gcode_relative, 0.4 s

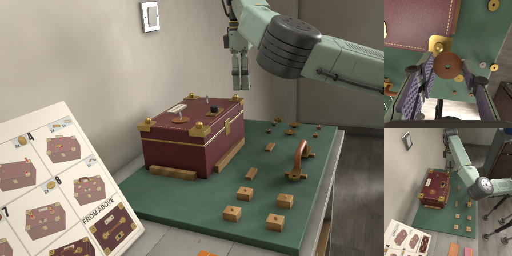R 704 -83 994, -1 0 -100, 19 -98 0, 43. Camera 333 851 1223, 48 -81 -34, -87 -48 -8

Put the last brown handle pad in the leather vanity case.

G91 G1 X65.4 Y46.4 Z4.6 A0.0 B0.0 C0.0 S33.6
